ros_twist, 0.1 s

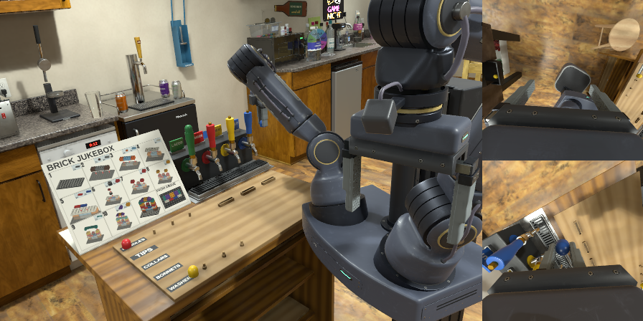R 58 -652 238, 0 0 -100, 0 100 0, 27. L 331 370 429, 0 0 -100, 42 -91 0, 110. Base. Camera 631 677 674, -31 -87 -38, -93 36 -8

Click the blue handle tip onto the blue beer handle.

right_twist: {linear: {x: -0.019, y: -0.218, z: 0.149}, angular: {x: -0.01, y: 0.05, z: 0.16}}
right_gripper: {position: 0.010}
left_twist: {linear: {x: 0.000, y: 0.000, z: 0.000}, angular: {x: 0.00, y: 0.00, z: 0.00}}
left_gripper: {position: 0.110}
cmd_vel: {linear: {x: 0.000, y: 0.000}, angular: {z: 0.00}}
